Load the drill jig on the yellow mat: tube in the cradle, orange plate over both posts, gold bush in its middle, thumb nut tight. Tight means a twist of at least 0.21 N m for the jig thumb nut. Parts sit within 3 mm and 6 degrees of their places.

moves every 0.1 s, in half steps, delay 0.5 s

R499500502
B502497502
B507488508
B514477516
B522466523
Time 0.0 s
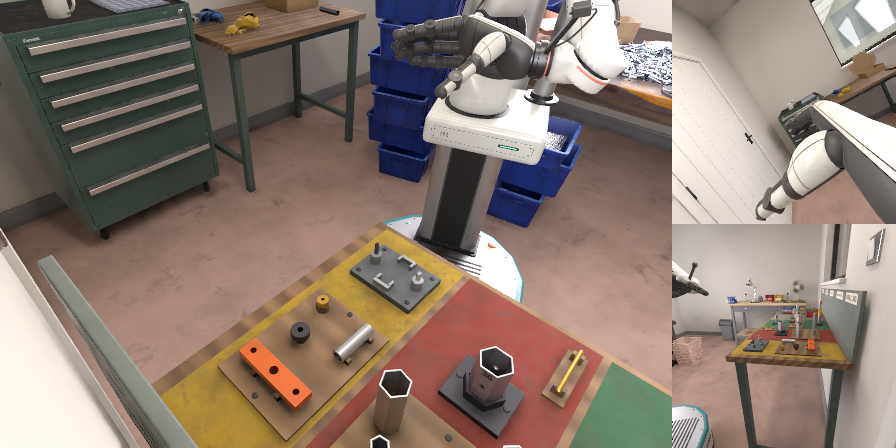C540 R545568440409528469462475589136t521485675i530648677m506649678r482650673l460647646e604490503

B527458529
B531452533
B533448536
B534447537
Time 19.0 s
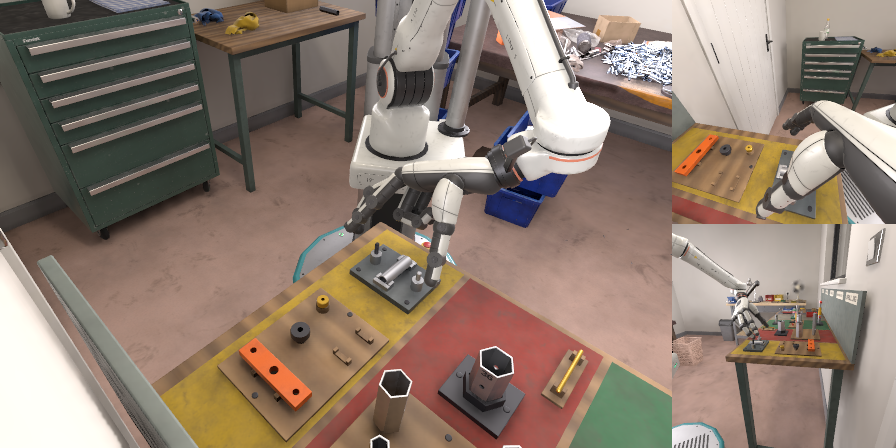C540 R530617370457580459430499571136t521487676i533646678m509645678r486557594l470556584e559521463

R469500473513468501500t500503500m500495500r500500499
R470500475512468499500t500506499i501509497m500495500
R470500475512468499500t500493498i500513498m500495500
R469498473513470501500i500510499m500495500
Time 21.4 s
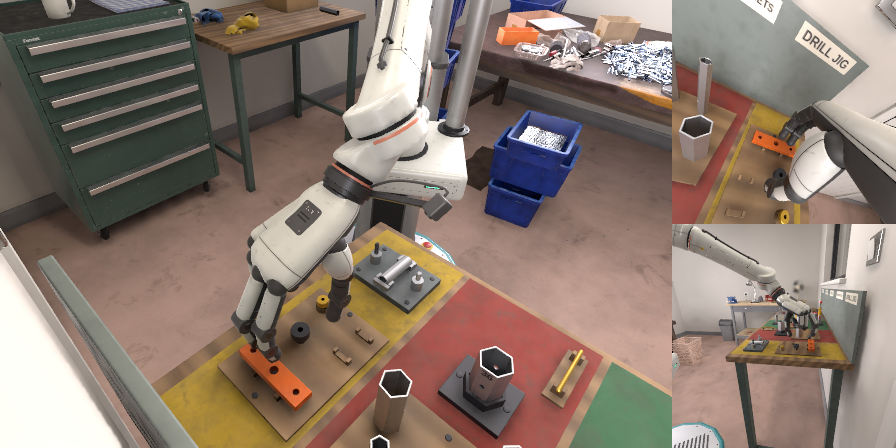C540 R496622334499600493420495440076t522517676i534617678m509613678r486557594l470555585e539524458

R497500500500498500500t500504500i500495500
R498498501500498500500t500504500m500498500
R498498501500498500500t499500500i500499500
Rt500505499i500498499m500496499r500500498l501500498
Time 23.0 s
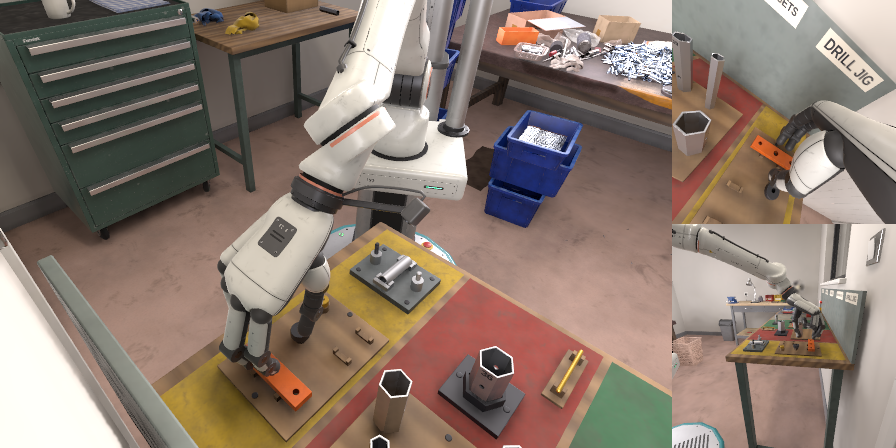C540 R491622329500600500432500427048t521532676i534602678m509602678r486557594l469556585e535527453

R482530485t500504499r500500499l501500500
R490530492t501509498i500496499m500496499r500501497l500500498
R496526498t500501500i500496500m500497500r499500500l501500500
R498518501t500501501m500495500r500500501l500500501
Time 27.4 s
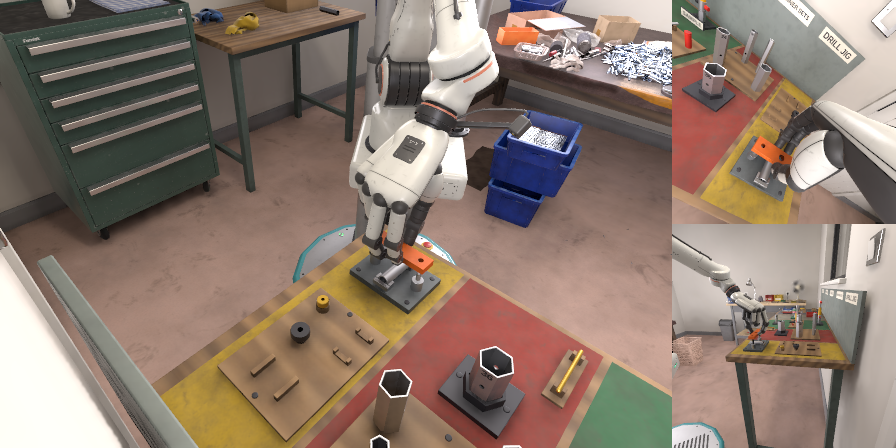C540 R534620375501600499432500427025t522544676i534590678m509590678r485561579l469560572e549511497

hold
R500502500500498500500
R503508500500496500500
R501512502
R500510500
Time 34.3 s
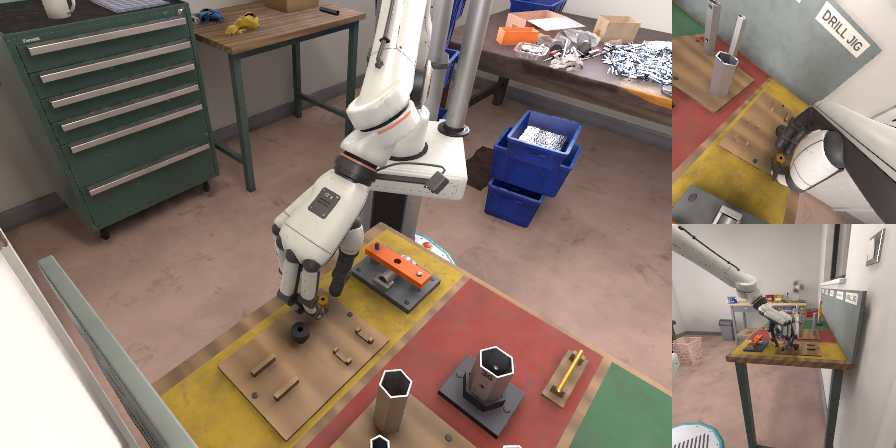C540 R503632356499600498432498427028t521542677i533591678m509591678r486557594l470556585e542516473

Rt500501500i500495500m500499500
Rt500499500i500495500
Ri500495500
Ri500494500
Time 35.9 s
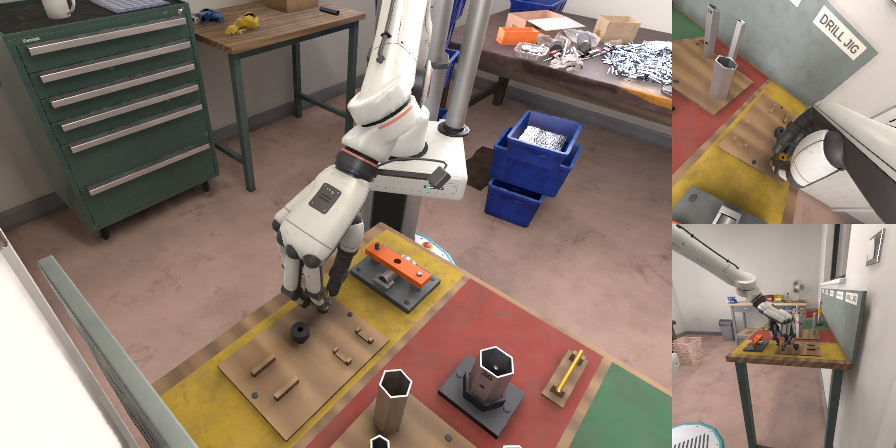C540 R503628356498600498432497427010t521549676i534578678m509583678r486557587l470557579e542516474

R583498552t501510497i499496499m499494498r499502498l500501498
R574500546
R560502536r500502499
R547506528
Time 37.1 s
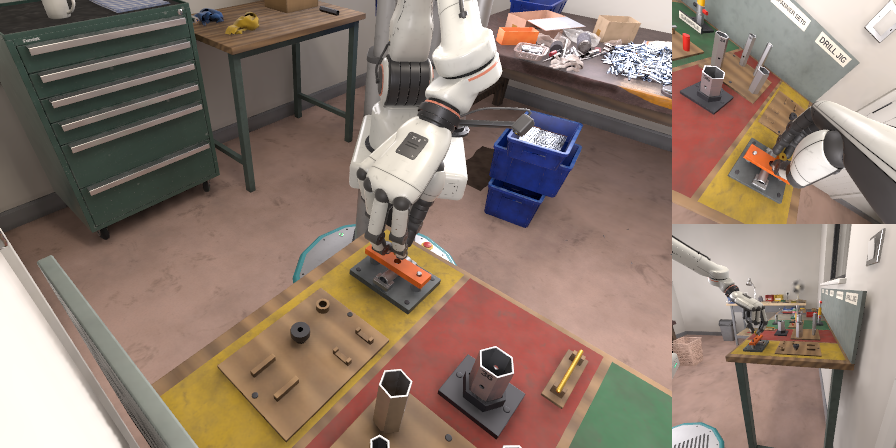C540 R534619375498600497432497427009t522550676i534578678m508583678r486561580l469559572e549511498

hold
hold
R497504500490500490500
R494508499481500479500
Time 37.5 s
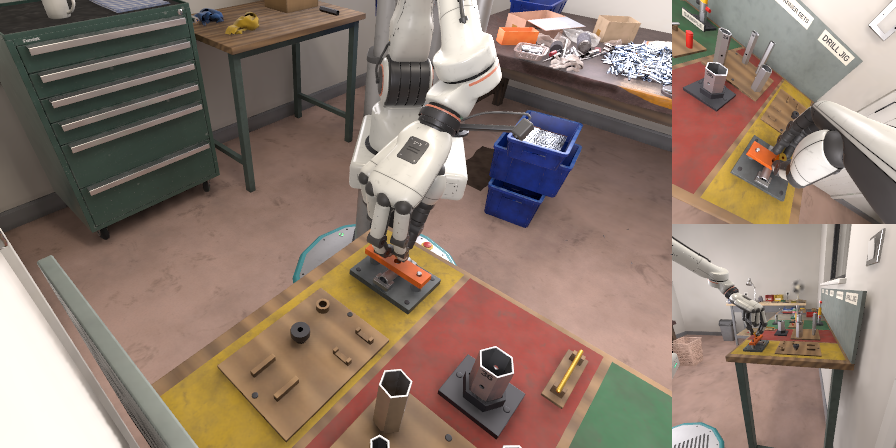C540 R535621375498600498432497427010t521549677i533578678m508583678r486561580l469559572e549511497

R491508504477500475500
R489506508477502475500t500508498i500497499m500495498
R493506507484502484500t500509498m500494498
R496506505
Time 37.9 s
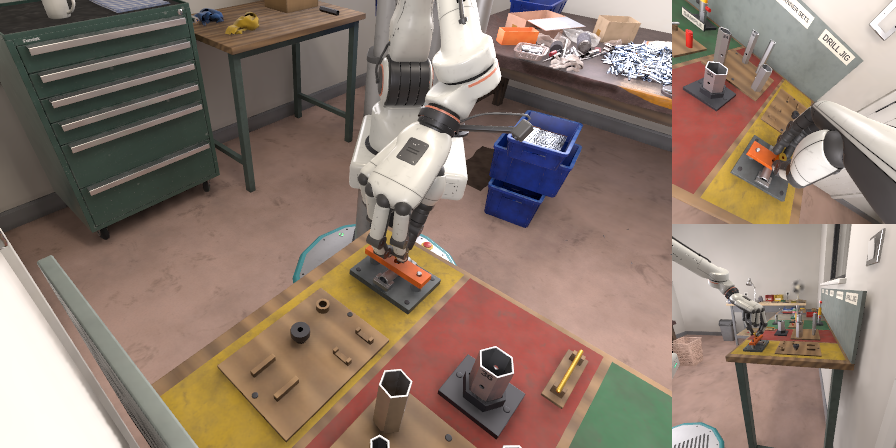C540 R535621375499600497432497426010t521549676i533578678m508583678r486561580l469559572e549511497

R501502504t501509497i499497499
R501502509
R498502504t500508498i499498500m500495498
R494502499t500506499i500499500
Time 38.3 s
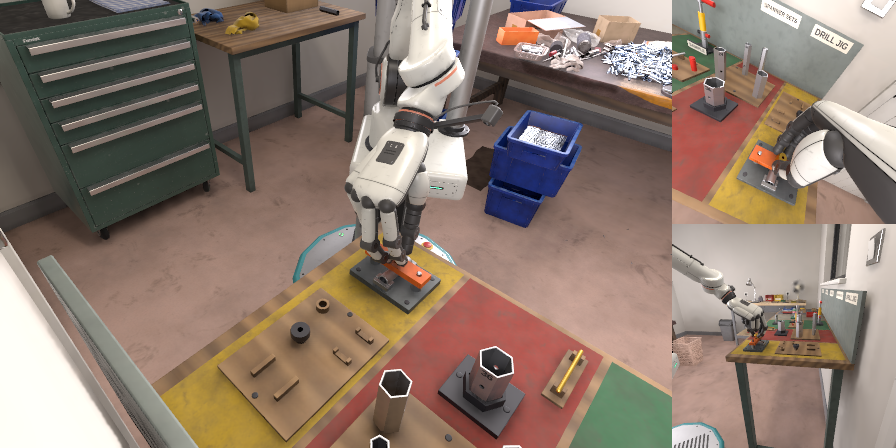C540 R534623375517597482431498427010t521549676i534578678m508583678r486561580l469559572e548511503

R497500502
R500500507501500502500t500507498
R503500500510500510500m500496498
R506500491519500521500
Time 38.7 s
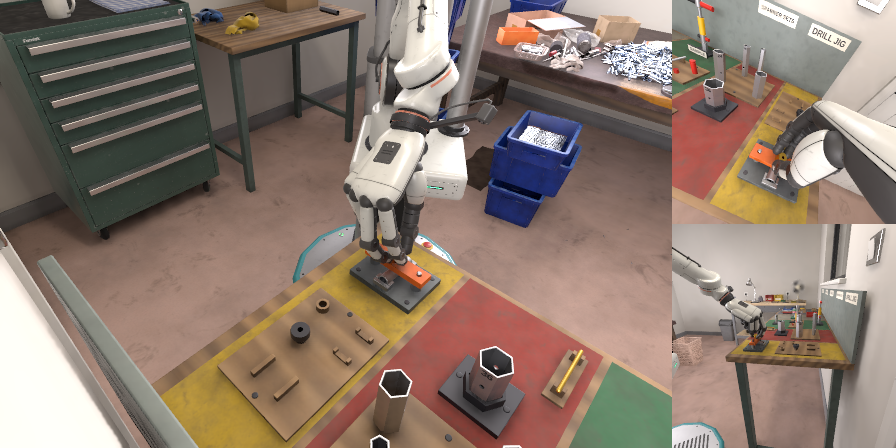C540 R534623376517597480431497427009t522550676i534578678m509583678r486561580l469559572e549511505

R511500488524500524500i499498499m500495498
R510500490522498524500t500508498i499497499m500494497
R505500494513498515500t500509497
R503502498
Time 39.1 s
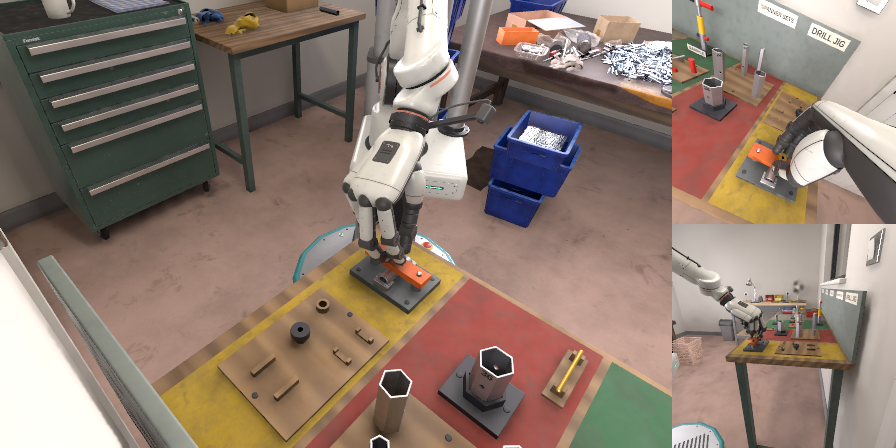C540 R534624376516597481431497427010t521549677i534578678m509583678r486561580l469559572e549511505

Rt500508498
Rt500506498i500499499m500495498
R498498501
Rt501507498
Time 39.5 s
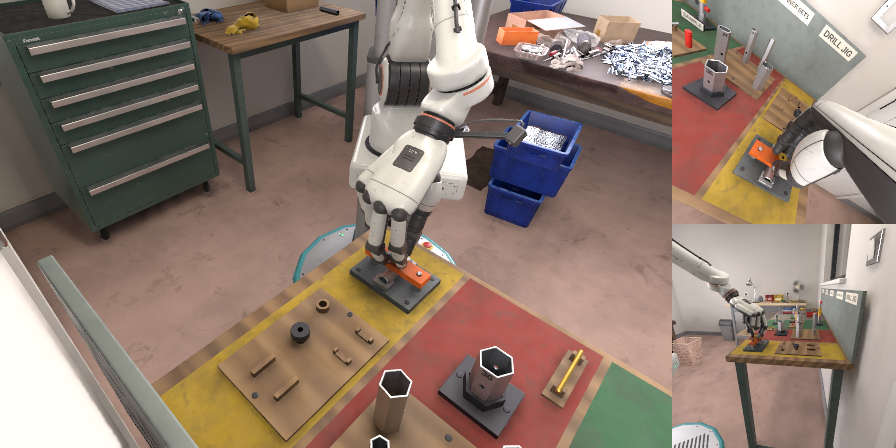C540 R535624375499600497432497427010t521549677i534578678m509583678r486561580l469559572e549511496

Rt501505499m499496499
Rt500502500i500499500m500499500
R498496501t500499500i500501500m500501500
Rt500499500
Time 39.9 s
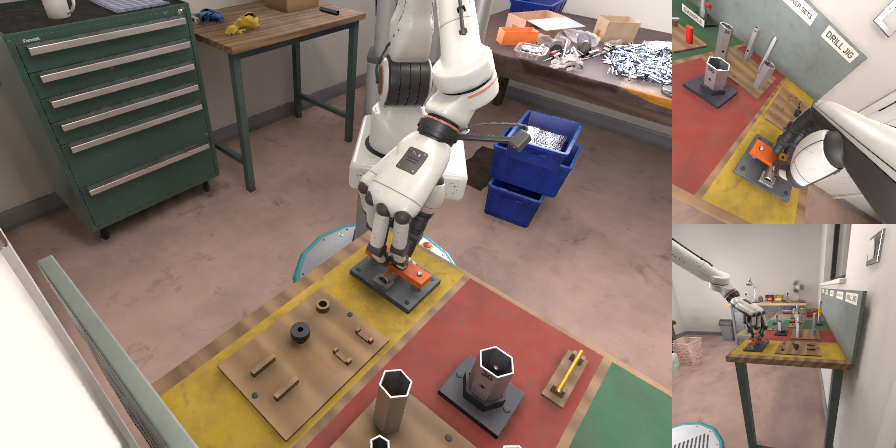C540 R535624375498600498432497427010t521549676i534578678m509583678r486561580l469559572e549512494

R500496500t500498500i500502500m500502500
R500496500t500498500i500503500m500503500
R500496503t500497500i500504500m500503500
R500496503t500498500i500506501r500499502l501498503
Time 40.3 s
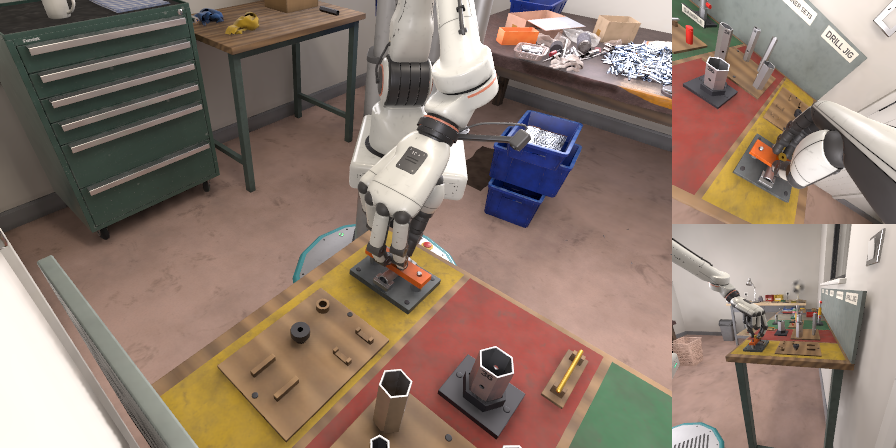C540 R535624375498600498432497427011t521548677i534578678m509583678r486561580l469559572e549512495

Rt500499500i500506501r500495505l501496504
Rt500501500r500497509l501497507
Rr500499506l500499504
R498496501t500499500i500503500m500502500r500500504l501500503
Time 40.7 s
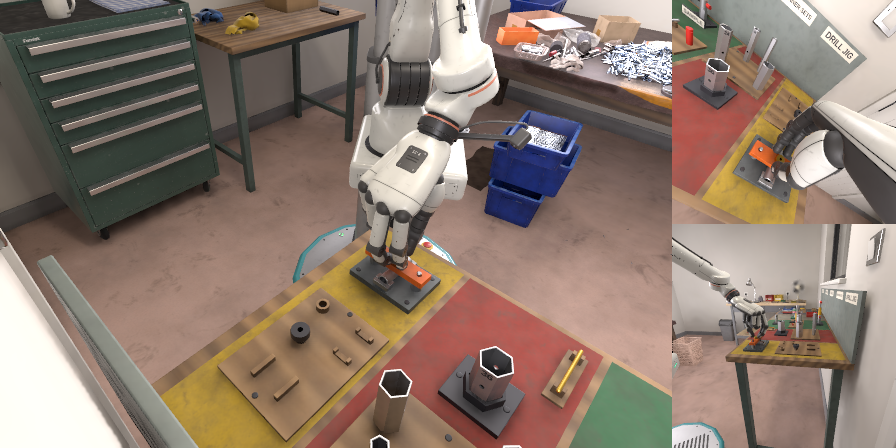C540 R535624374499600498432497427016t521546677i534581677m509586678r486561580l469559572e549512495

R496482498t500494500i500506500m500506500r500500503l501500502
R491470494t500498500i500502500m500502500r500500503l501500502
R476474483t500494500i500506500m500506500r500500503l500500502
R459490470t500498500i500502500m500502500r500500503l500500503
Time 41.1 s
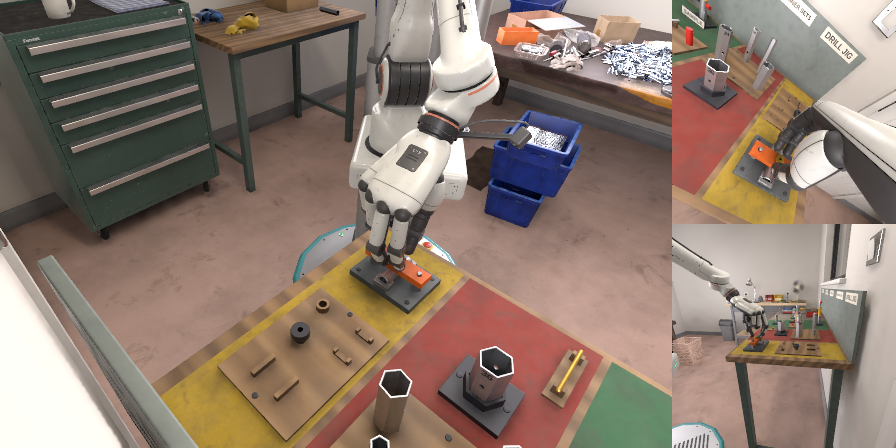C540 R535623375499600498432497427021t521545677i534587678m509588678r486557587l469555578e549512495

R441502451502500499500t500493500i500507500m500507500r500500503
R429506440502500499500t500499500i500501500m500501500l501500503
R420508434t500495500i500505500m500505500
R419508437500500500500
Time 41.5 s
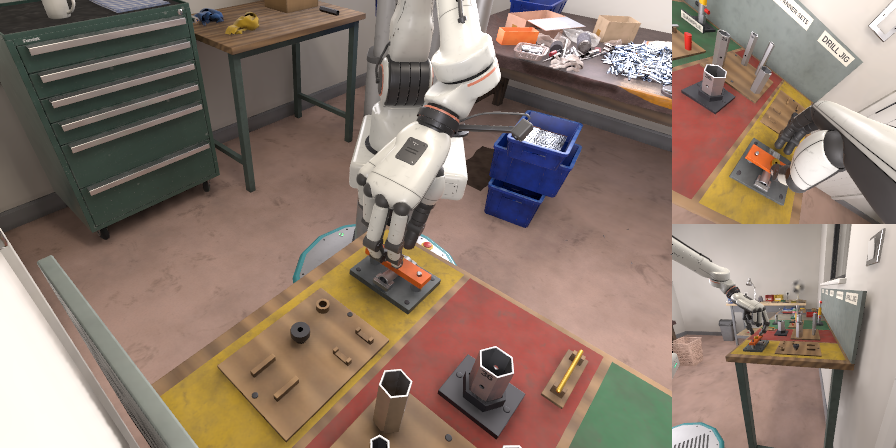C540 R534619373499600497432497427028t521542677i534591678m509591678r486557591l470556581e549511496

R426508444
R435506450498502501500
R451504461
R462502470
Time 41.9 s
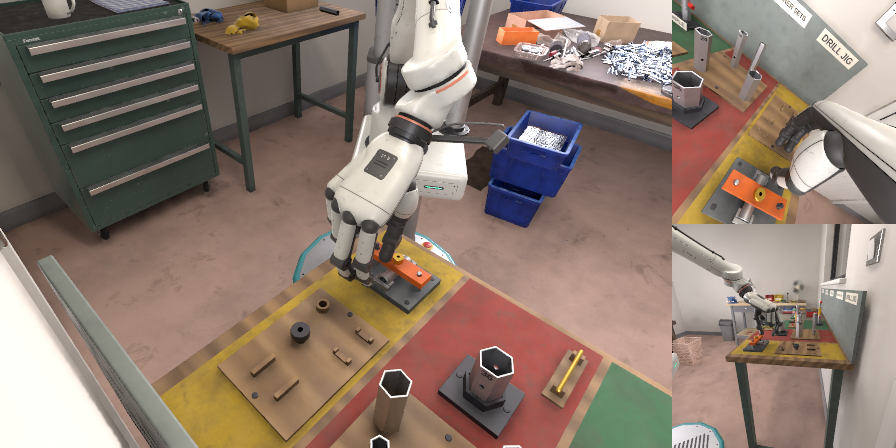C540 R520620362500600500432499426038t521537677i534596678m509596678r486557594l470555584e547513486

R475500481
R485500489498500501500
R490498492
R493500497
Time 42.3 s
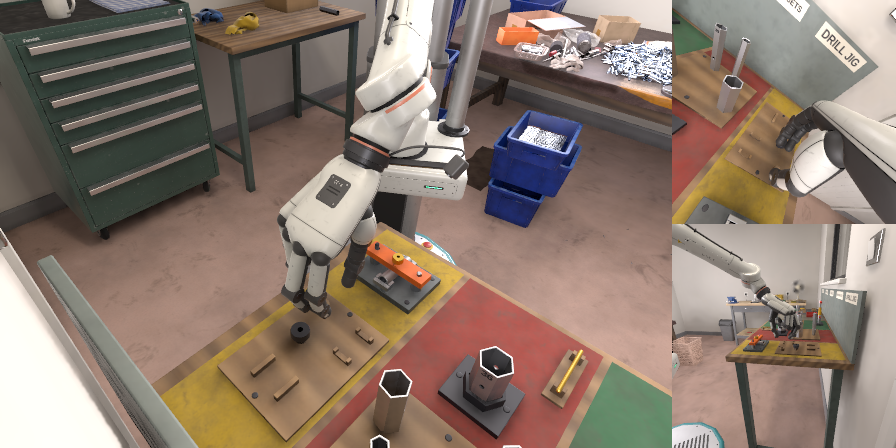C540 R506622350500600501432501427044t521534677i534599678m509600678r486557594l470555585e543517472

R496498498
hold
hold
hold
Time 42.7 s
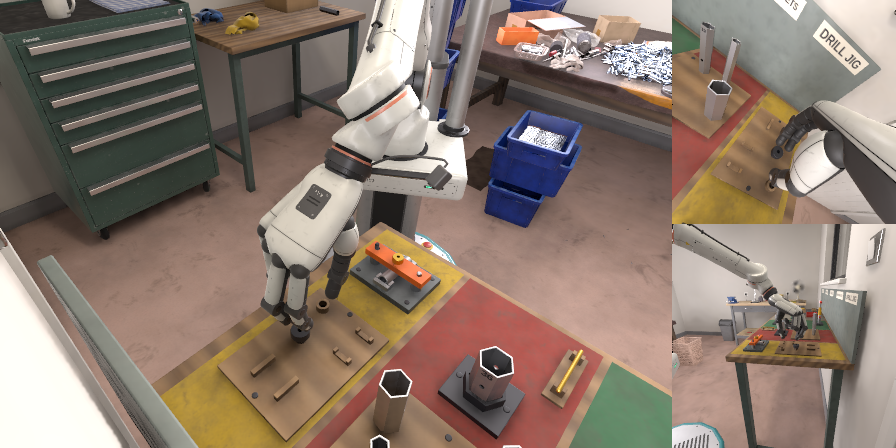C540 R500622346500600500432500427044t521534677i534599678m509600678r486557594l470555585e540519467

hold
hold
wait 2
R491504494
R484514487
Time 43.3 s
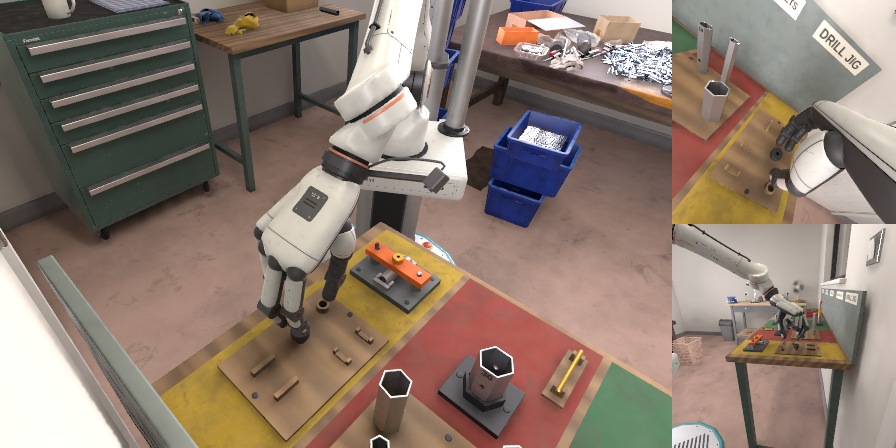C540 R500622345500600500432500427044t521534677i534599678m509600678r486557594l470555585e540519467

R480526485
R482532488499500498500
R488530494
R496526501t501504500i500496500m500497500
R501520502t501506500i500494500m500494500
R501514502i500494500
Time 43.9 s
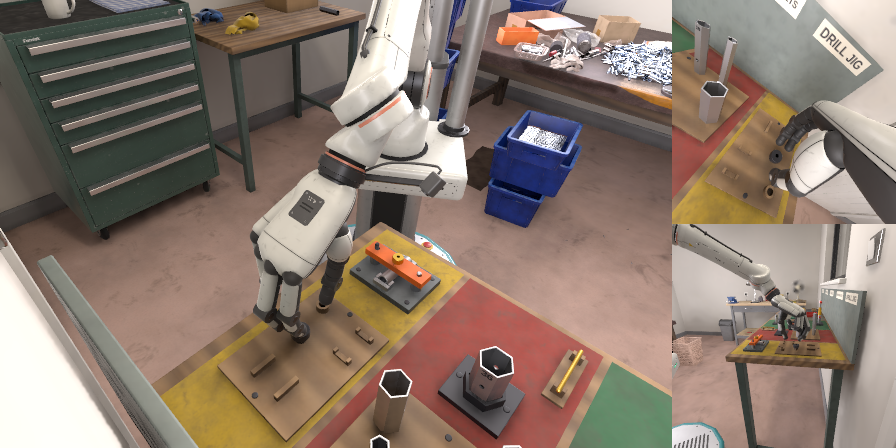C540 R498624344500600500432500427045t521534677i534599678m509600678r486557594l470555585e539520464

Rt500505500i500493500m500494500
R500500503t500504500i500493500m500494500
Rt500504500i500493500m500494500
Rt500504500i500493500m500494500
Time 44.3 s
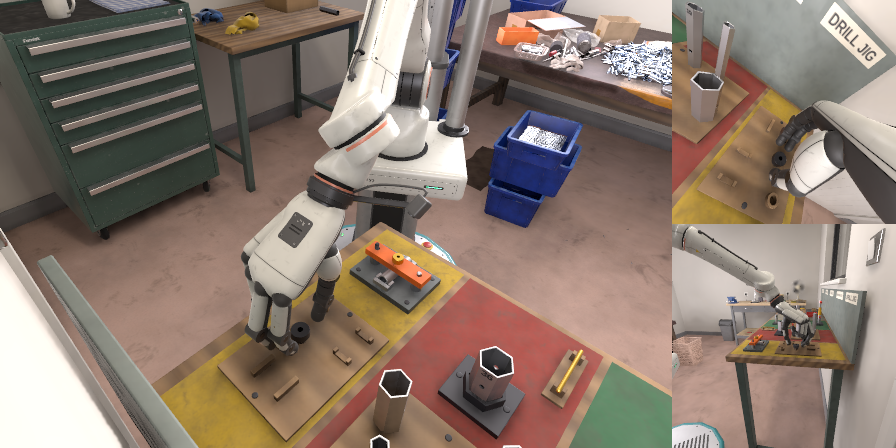C540 R495631342501600500432501427043t521534677i534599678m509599678r486557594l470555585e537522460

Rt500499500i500493500m500499500
Ri500493500
Rt500503499i499498499m500498499
Rt500509498i499498498m499495498r500500498l500500499
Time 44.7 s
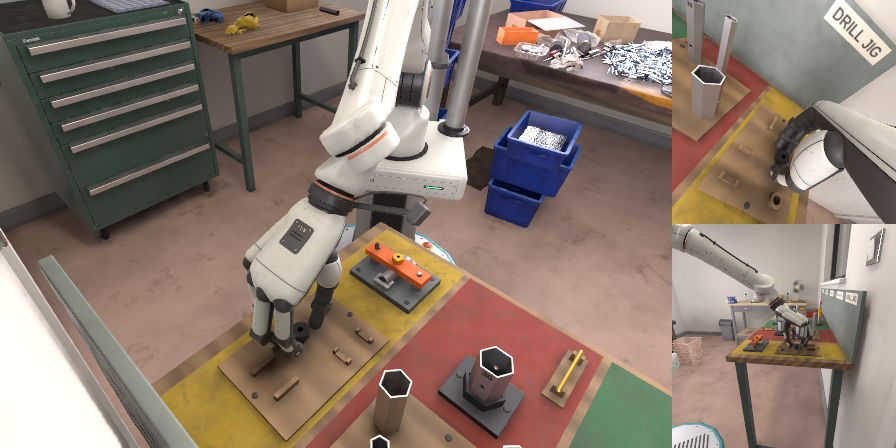C540 R496633341500600500432500427028t522541677i534590679m509591678r486557594l470555585e537523460

Rt501513497i499497498m499494498r500500496l501500496
Rt501510498i499497499m500496499r500500496
Rt501510498i499496499m500495498r500500496l501501496
R500490503m500494498r500500496l501501496
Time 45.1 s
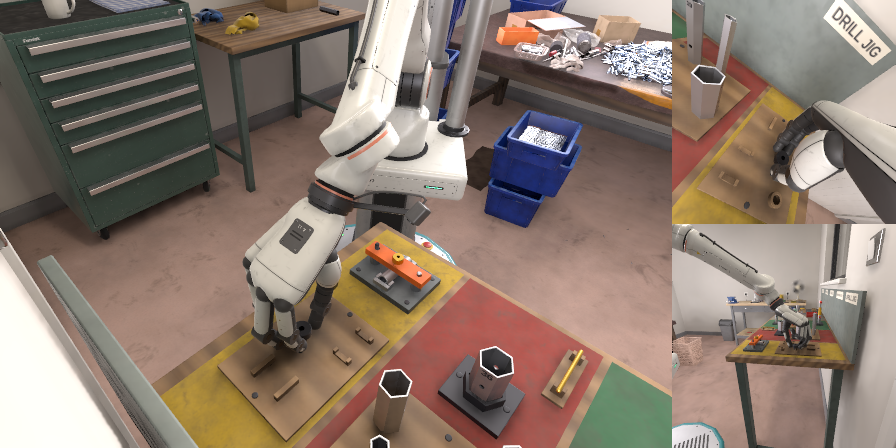C540 R495633342500600500432500427024t521541677i534582679m509588678r486557594l470555585e537523460

R500482503t500510498r500500496
R501462502i499495499r500501496l500501497
R502444503r499501496l500501497
R513428518t500511497i499495498m500493497r499501496l500501497
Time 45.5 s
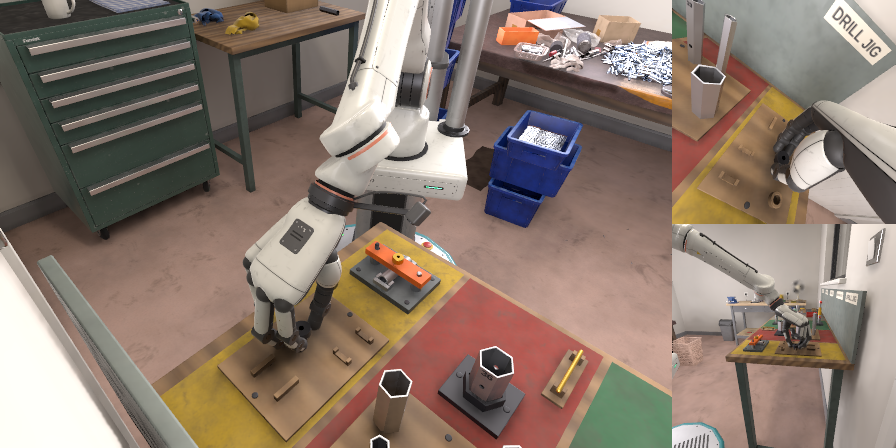C540 R496633342500600500432500427021t522543676i534583678m509587678r486557591l470556582e537523460

R525430536t501513497i499494498r499501496l500501497
R544450559l500501497
R557476577r500502498l500501498
R566492590m499492497r500502498
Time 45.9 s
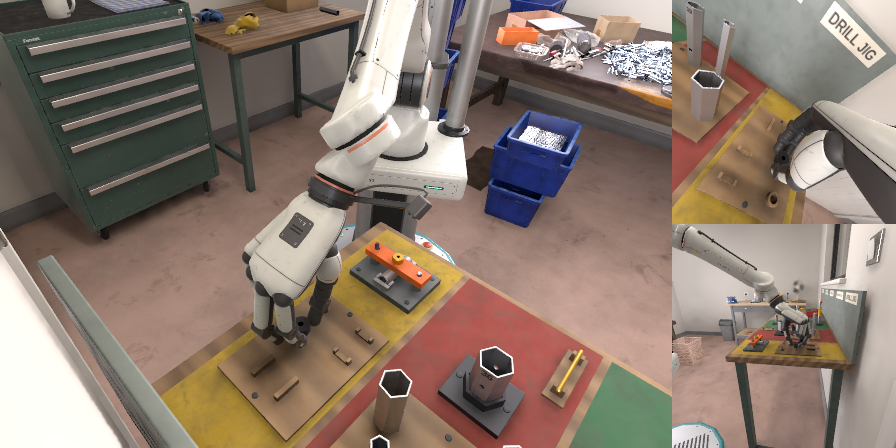C540 R496629342500600500432500427020t522543677i534583678m509587678r487557586l470557578e538522461

R565496592
R564500587
R560502582r499502499
R553502572
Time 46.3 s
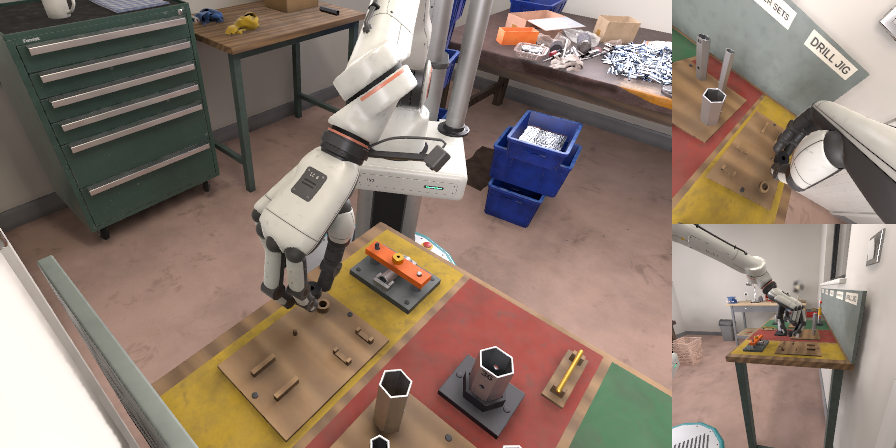C540 R501616349500600499432499427020t521544677i534582678m509587678r486558581l469558574e541517472

R541504559
R529508541
R520512528
R510514515
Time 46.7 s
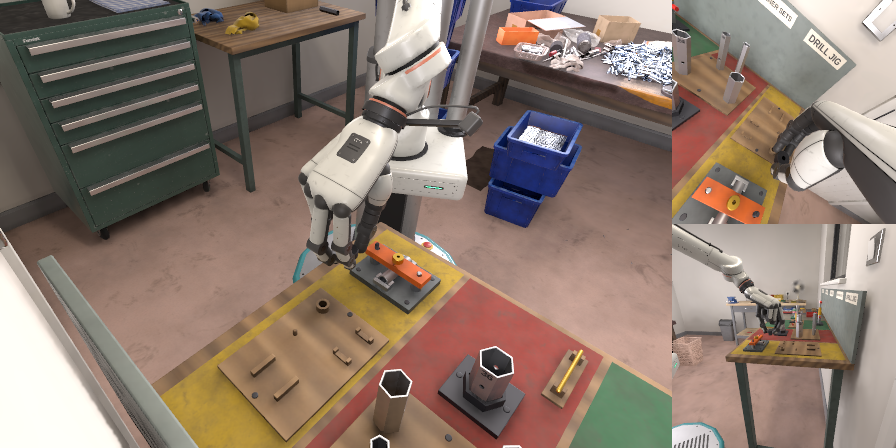C540 R515614367500600498432498427020t521543677i534582678m509587678r486560580l469559573e547512491

R506512508
R503510505
R501506504
R498504501
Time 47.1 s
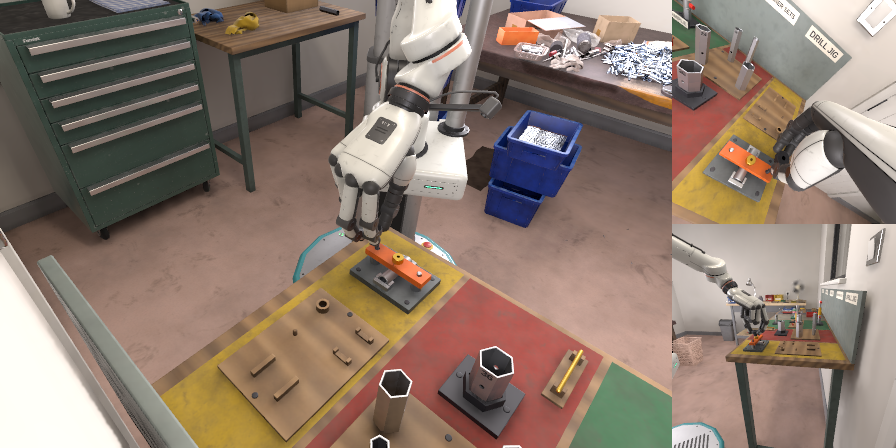C540 R524615380500600499432499427020t521543677i534582678m509587678r485561579l469559572e549511504

R498502501
hold
hold
hold
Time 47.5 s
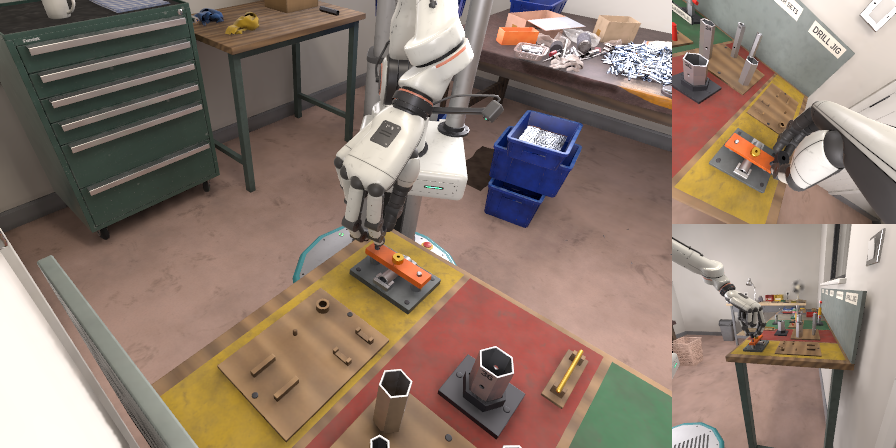C540 R526618382500600499432500427020t521543677i534582678m509587678r485561579l469559572e549511505

hold
hold
R498500501
hold
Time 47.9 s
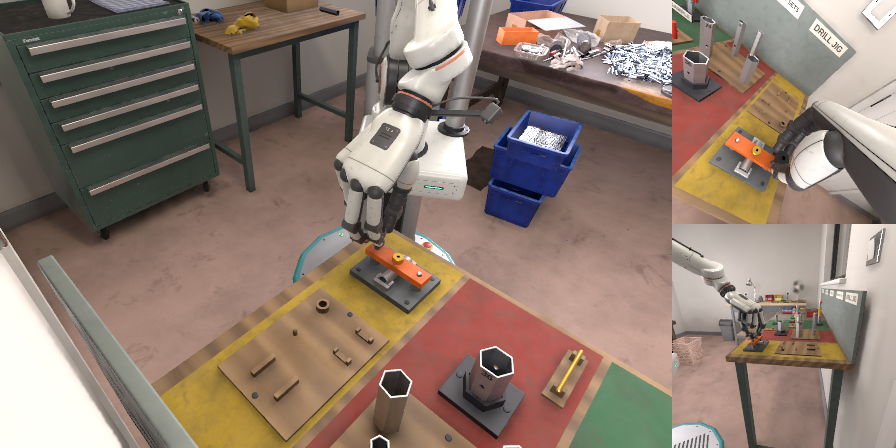C540 R526619383500600500432500427020t521543677i534582678m509587678r485561579l469559572e549511505

hold
R500498500
hold
R500500500
R502504499
R503508498
R502510499
R500510500
R498506501
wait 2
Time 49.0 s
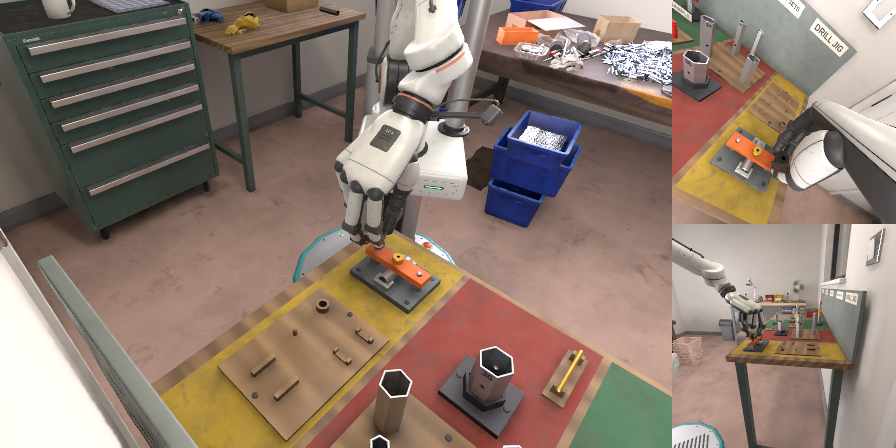C540 R526620382501600500432500427020t521543677i534582678m509587678r485561579l469559572e549511504

Rt500513496i499496498
hold
R498504504501508502500
R497508507501520502500t500515496i499495499m500491497
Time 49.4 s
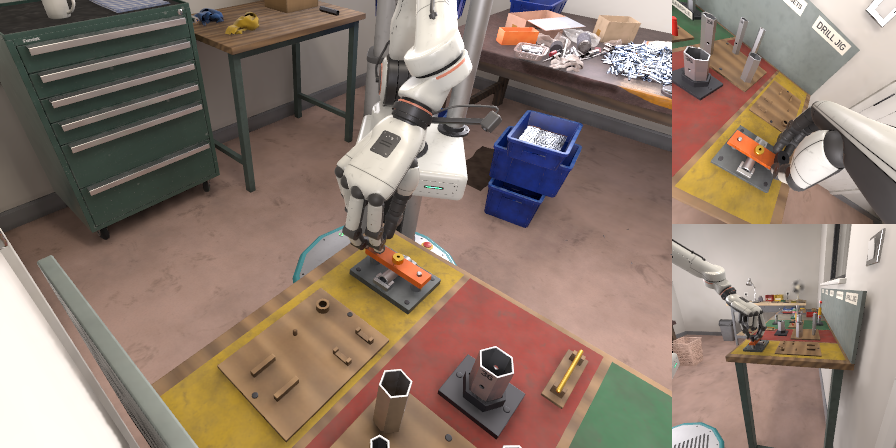C540 R526622382500600500432500427020t521543677i534582678m509587678r485561579l469559572e548511503

R496506505500550500500t501522493i498491497m500488495
R496502505500582500500t501525492i498489496m499487494
R496504505501598502500t500524492i498489496
R496502505504602502500t500523493
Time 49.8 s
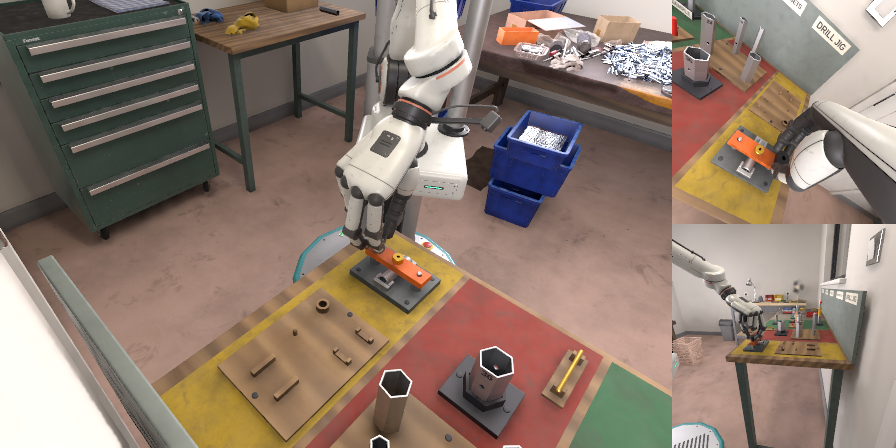C540 R526622382500600500431500427020t521543676i534582678m509587678r485561579l469559572e548511503

R498502504503602500500
R498502504503602500500t500524493
R498502504503604500500
R500502503503604498500
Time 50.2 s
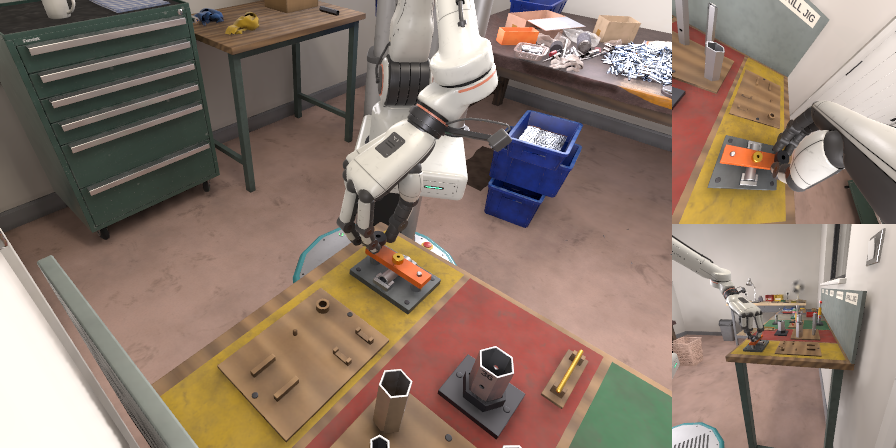C540 R526622382500600499407500464019t522544676i534582678m509587678r485561579l469559572e549512495

R501502504503600498500t500522493i498491497m500488495
R501502504502600499500t500520494i498491497
R501502502502602499500t500519494i498492497m500488495
R501502502500604497500
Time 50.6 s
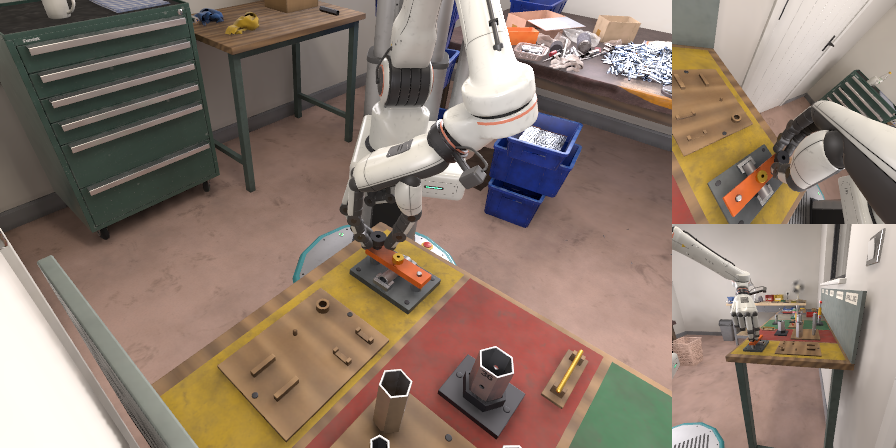C540 R526622382499600499408500539019t522544676i534582678m508587678r485561579l469559572e551516473

R501502502499602498500t500517495
R503500500499600498500t500519494i498491497
R503500500499602498500t500520494i498490497m499486495
R502500499498600497500t500521494
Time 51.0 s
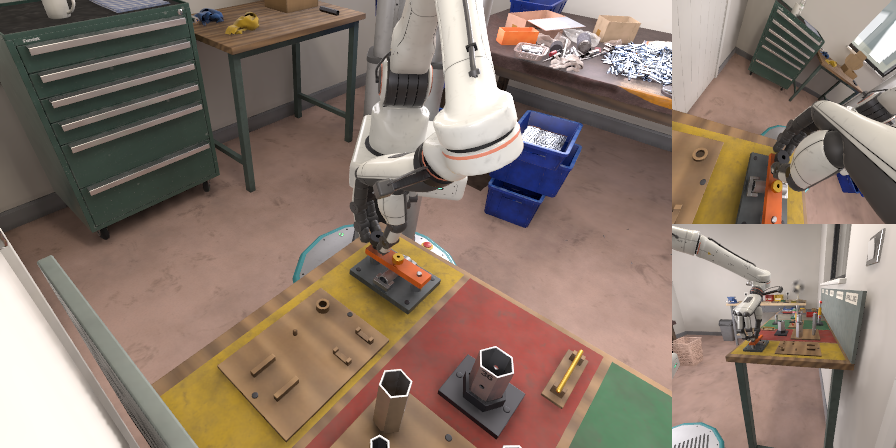C540 R525623382499600500461500592019t522545676i534582678m509588678r485561579l469559572e548525454

R502500499498564497500i497489496m499486494
R502500499498522497500t500520494i497489496
R503500498496504498500t500518495i497490497m499486495
Rt499517495m500487495
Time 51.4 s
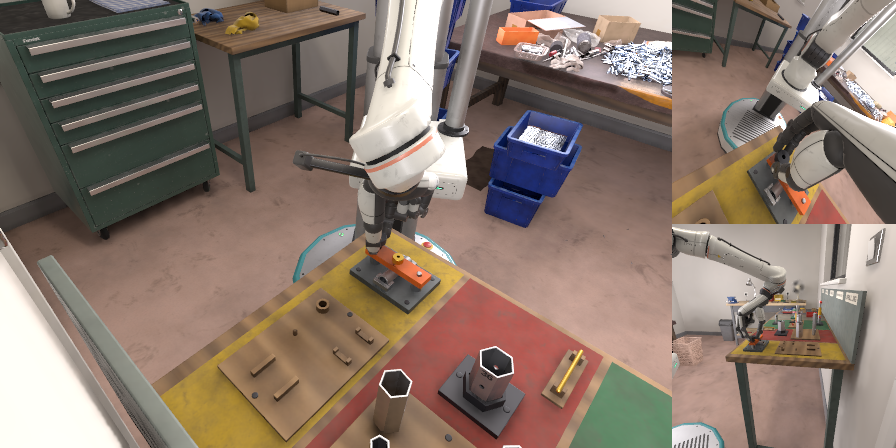C540 R525623383498600501535500594019t522545676i534583678m509588678r485561579l469559572e539531447

hold
Rt499513496i499492497m500490496
R502502496499502498500t499505499i500497499m499496499
R502500496499506498500t500499500i500501500m499500500
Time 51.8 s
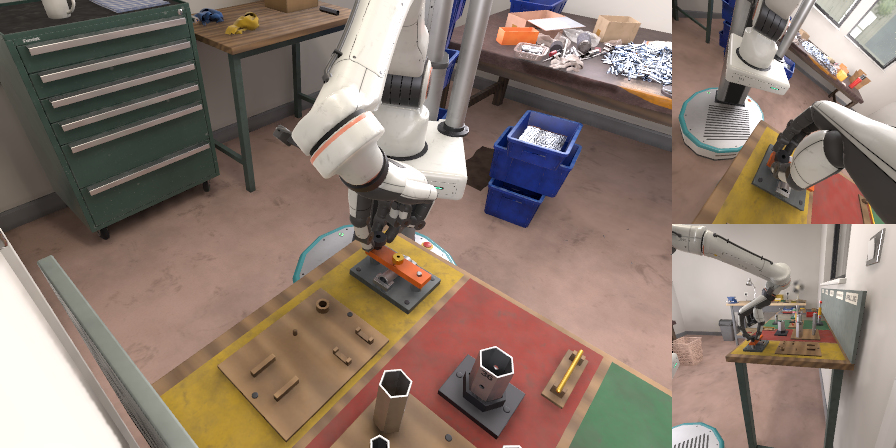C540 R525623383499600502568499573019t522545676i534583678m509588678r485561579l469559572e534530450

R502498496497498500500m499501500
R502494496498484501500t499498500i499502500m500501500
R502494499500452500500t499498500i499501500m500502500
R500496500499418498500t499495500i499504499m500504499r500499501l500499501
